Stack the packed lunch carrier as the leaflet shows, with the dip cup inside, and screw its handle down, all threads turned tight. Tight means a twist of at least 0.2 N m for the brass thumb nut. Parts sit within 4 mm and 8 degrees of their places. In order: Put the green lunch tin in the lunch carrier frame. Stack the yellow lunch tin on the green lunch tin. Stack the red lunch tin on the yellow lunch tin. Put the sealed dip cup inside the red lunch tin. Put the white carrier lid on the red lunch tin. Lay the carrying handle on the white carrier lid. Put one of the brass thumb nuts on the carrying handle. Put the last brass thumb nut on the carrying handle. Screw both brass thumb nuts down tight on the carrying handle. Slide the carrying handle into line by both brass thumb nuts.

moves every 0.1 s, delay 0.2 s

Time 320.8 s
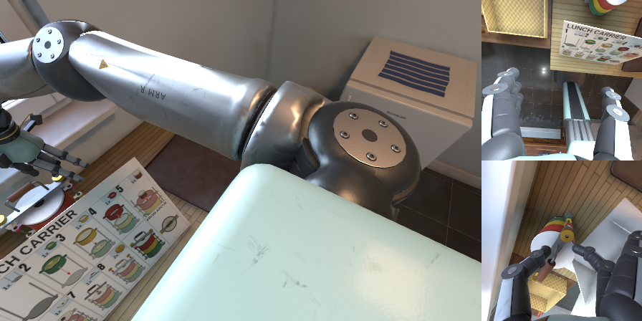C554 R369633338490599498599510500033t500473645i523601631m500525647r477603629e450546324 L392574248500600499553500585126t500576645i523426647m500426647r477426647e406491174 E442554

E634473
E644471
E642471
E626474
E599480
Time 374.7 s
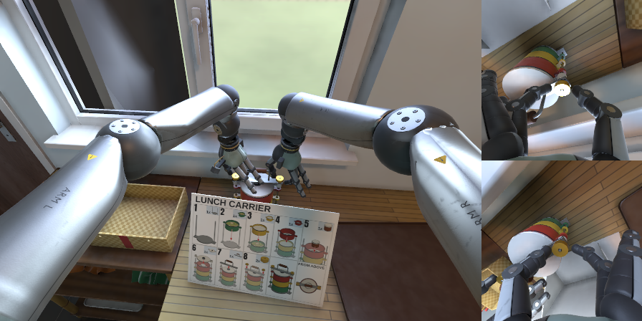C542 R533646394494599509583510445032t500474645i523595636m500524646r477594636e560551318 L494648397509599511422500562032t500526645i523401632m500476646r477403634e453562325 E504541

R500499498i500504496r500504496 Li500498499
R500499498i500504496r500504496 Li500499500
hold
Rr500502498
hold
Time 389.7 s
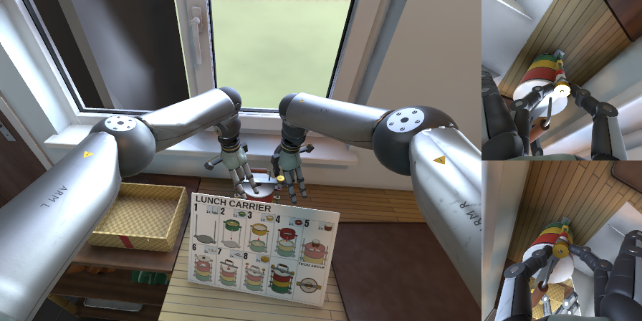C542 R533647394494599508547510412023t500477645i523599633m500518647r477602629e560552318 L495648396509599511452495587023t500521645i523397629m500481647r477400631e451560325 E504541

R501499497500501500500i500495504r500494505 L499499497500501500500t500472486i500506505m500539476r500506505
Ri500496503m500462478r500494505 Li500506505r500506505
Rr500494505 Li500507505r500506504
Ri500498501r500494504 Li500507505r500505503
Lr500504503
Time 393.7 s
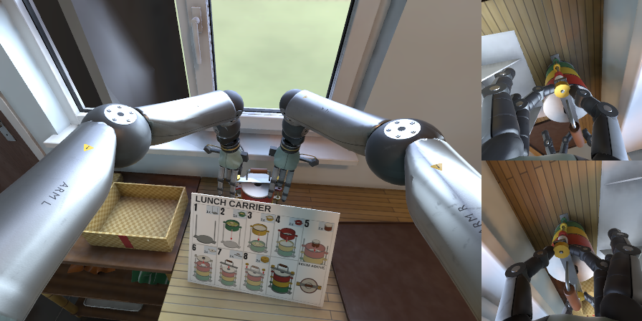C542 R533647393494599508474506404019t500480644i523579645m500517646r477581644e560557317 L494648395509599510539487591019t500520645i523421645m500483645r477423645e450555325 E504541

hold
R500498496499520502500 L499498498502512501500
R500498496498536503500 L499498498503522502500
R501499496499526502500 L499497497503517502500
hold
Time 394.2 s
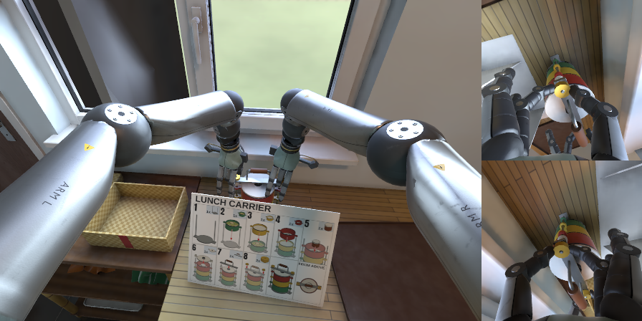C542 R533647393493599508455504411019t500480644i523579645m500517646r477581644e560557317 L494648395509599510550486586019t500520645i523421645m500483645r477423645e451555325 E504541

R500498496500502500500
hold
R500498496500500500500
hold
Rt500521491m500469484r500499500 Lt500478490i500501500m500530485
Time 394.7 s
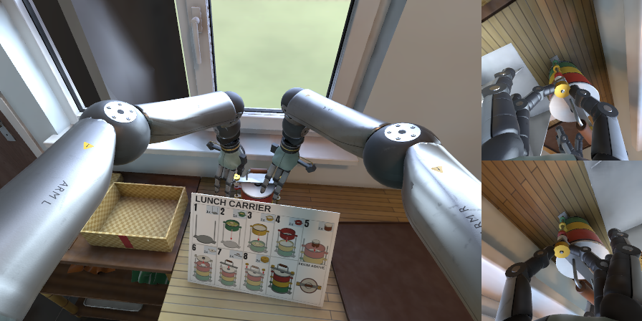C542 R533647393494599508442503419019t500481644i523579645m500518646r477581644e559559317 L494648395509599510558486580019t500520645i523421645m500483645r477423645e450553325 E504541

R500498496500499500500t500507497m500488496 Lt500492497m500511496
Rt500499500m500500501r500501500 L499498497501499499500t500501500i500499500m500500501
Rm500501500r500501500 Li500499500m500499500
hold
Rt500500499m500500499 Lt500500499m500499499
R501499496501497500500t500498499m500502499 L500499498500497500500t500502500i500499499m500497500r500498499
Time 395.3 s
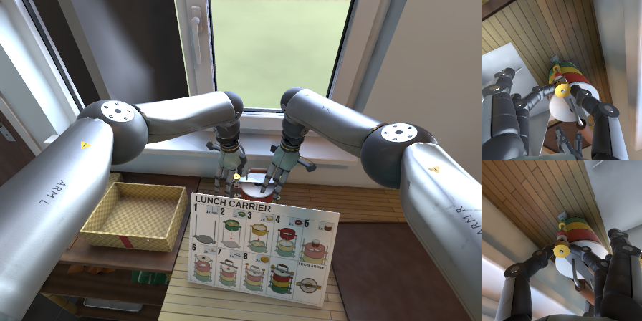C542 R533647394493599508443503418023t500478645i523579645m500519647r477582644e558559318 L494648395510599511557485581024t500523645i523421645m500482646r477423645e449553325 E504541

R501498496502481498500m500503499 L500497498498481498500t500502499m500497500
R501496496502463497500t500498500m500502500 L500496497496462495500
R500497496503454496500t500499500 L499497497495453494500t500501500i500491495r500491495
R499498497503452496500 L498499498495452495500i500487492m500498500r500484491
R500499498503453496500i500506497m500501500r500505497 L500500498495452495500i500486492m500498501
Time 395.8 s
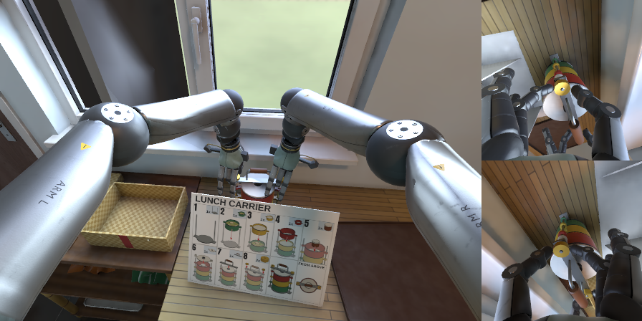C542 R533646394494599508468505405028t500476644i523579645m500522646r477581644e560557318 L495647395510599511531486594029t500525645i523420644m500479646r477422644e449555325 E504541

R501499498503456496500 L500500498496455495500i500488492r500486491
R501499497502473498500i500511494r500509494 L500499497498472497500i500490493r500490493
R500499497501490499500t500499501i500513492r500512492 Li500493494
Ri500512492r500512491 Li500495496r500496497
R500499498i500510493m500501501r500510492
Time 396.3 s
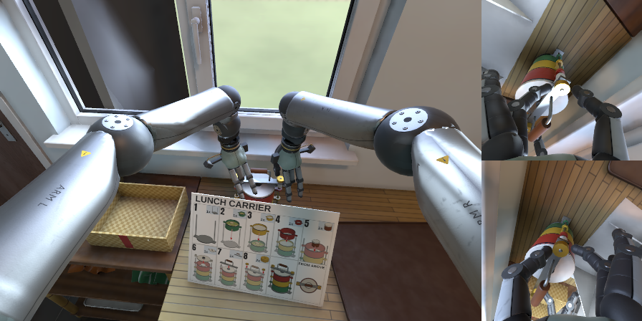C542 R533646393494599508544510411030t500476644i523585642m500523646r477586641e561552318 L495647395509599511454494589032t500526645i523403634m500476647r477402633e450560325 E504541

Ri500508493r500507494 L499499498i500497497r500499499
Ri500506495r500505496 Li500498498
Ri500504496
Rr500502499 Li500498498
Ri500501499 Lr500498498
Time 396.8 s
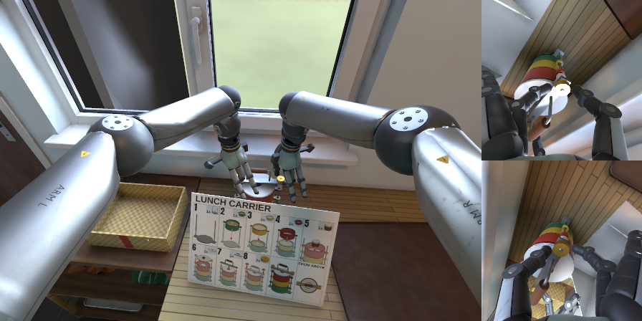C542 R533646393494599508546510412032t500474645i523599632m500524647r477600631e561552318 L495647396509599511453494588032t500526645i523398630m500476647r477398630e450560325 E504541

hold
hold
R500500499 L499500498
hold
hold
hold
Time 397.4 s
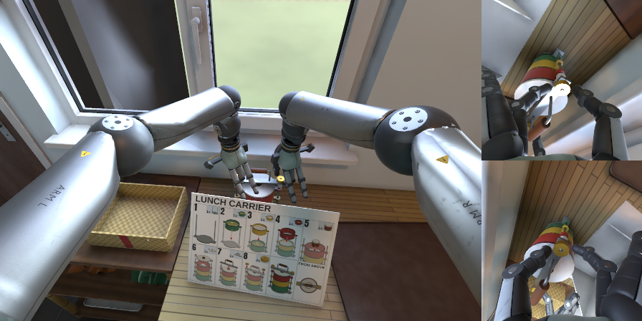C542 R533646394494599508546510412032t500474645i523602629m500524647r477603629e561552318 L495647396509599511454494588032t500526645i523399631m500476647r477399631e450560325 E504541

R501500497500499500500t500502500m500498500 L499500496500499500500t500498500i500498498m500502500r500498498
R501501497t500505500m500494500 L499501496500498500500t500495500m500505500
R501501497500499500500 L499501497m500505500
Rt500505500m500494500 Lt500495500m500505500
Rt500501500m500498500 Lt500501500m500505500
